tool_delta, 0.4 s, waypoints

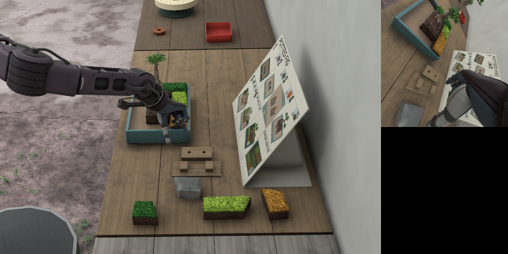R -54 803 1056, 30 89 -35, 43 20 88, 57, tips 12 -8 104, 13 87 104, 6 37 62, -8 34 55, -18 33 50. Base. Camera 957, -1 59 80, 100 2 0

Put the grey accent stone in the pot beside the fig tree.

R482495530525496549499t500500500i499500500m500500500r500500500l500500500 B500500500
